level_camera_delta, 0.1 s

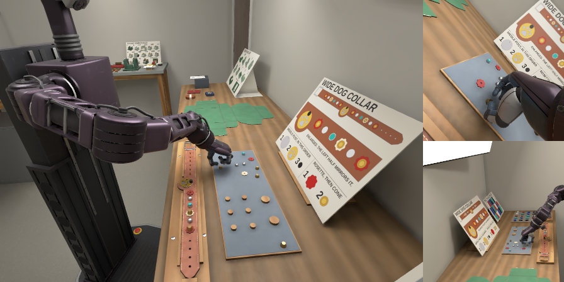R 16 439 630, 0 100 0, 97 0 26, 7, tips 15 26 90, 15 53 92, 6 37 62, -8 34 56, -18 33 50. Camera 1339, -2 48 88, 100 4 0

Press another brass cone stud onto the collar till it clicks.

R502507500500500500501t500499499i500500500m500500500r500501500l501500499
